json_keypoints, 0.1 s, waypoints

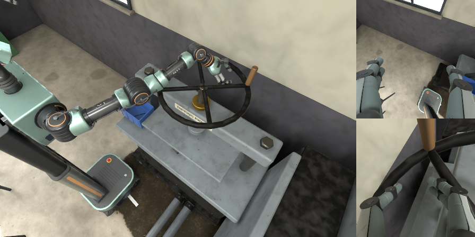R 778 -588 516, 49 -56 -67, -86 -44 -27, 54, tips 0 -37 146, 12 32 148, -12 36 147. L 303 484 742, 56 29 -77, 41 -91 -4, 126, tips 0 75 145, 12 -74 147, -12 -74 147. Camera 65 -825 1247, 41 33 -85, 62 -78 0
{"right": {"points": [719.6, -521.0, 595.8, 810.2, -572.1, 525.5, 746.6, -604.3, 505.9], "thumb": [0.0, -37.2, 145.8], "index": [11.5, 32.0, 147.6], "middle": [-11.5, 35.7, 147.0]}, "left": {"points": [235.7, 449.7, 835.3, 333.5, 417.7, 739.7, 273.5, 550.7, 745.3], "thumb": [0.0, 75.1, 145.4], "index": [11.5, -74.1, 146.5], "middle": [-11.5, -74.1, 146.5]}}

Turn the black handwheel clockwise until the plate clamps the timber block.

{"right": {"points": [694.8, -548.1, 595.4, 786.5, -598.6, 525.3, 720.9, -632.0, 505.2], "thumb": [0.0, -38.0, 145.7], "index": [11.5, 35.9, 146.7], "middle": [-11.5, 35.3, 146.4]}, "left": {"points": [232.7, 453.1, 834.7, 330.6, 421.1, 739.1, 270.5, 554.1, 744.7]}}
